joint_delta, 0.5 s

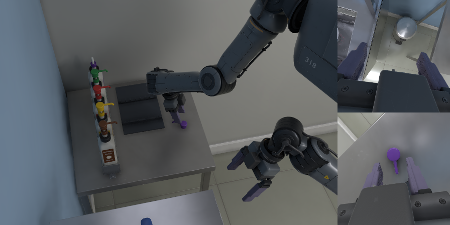R joints 26 5 87 52 70 -53 88, 177 -510 830, -18 23 -96, 79 62 0, 45. L joints 12 19 -57 131 -1 -100 45, 349 -2 1184, 47 -14 -87, -30 -96 0, 94. Torso joints 687. Base. Camera 864 371 2243, -36 -51 -78, -81 58 0

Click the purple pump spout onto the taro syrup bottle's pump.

R497503511478477512522500 L500500500500500500501500 B500500500
